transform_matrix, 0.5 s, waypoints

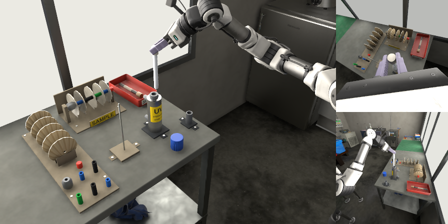R 828 124 1126, 72 26 -65, 34 -94 0, 21. Base. Camera 258 874 1572, 46 -66 -60, -82 -57 -1
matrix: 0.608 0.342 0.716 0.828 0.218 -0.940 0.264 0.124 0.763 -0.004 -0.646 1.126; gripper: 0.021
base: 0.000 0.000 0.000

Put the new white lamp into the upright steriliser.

matrix: 0.601 0.349 0.720 0.833 0.221 -0.937 0.270 0.132 0.768 -0.003 -0.640 1.021; gripper: 0.000
